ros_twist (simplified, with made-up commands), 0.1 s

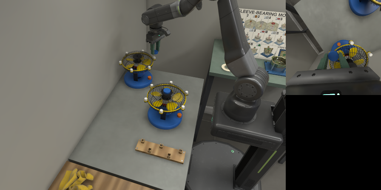R 557 -230 221, 0 0 -100, 41 91 0, 35. Base. Camera 287 779 862, 24 -68 -69, -95 -31 -2

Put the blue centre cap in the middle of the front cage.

twist: {linear: {x: 0.198, y: 0.065, z: 0.027}, angular: {x: 0.00, y: 0.00, z: 0.00}}
gripper: {position: 0.000}
cmd_vel: {linear: {x: 0.000, y: 0.000}, angular: {z: 0.00}}
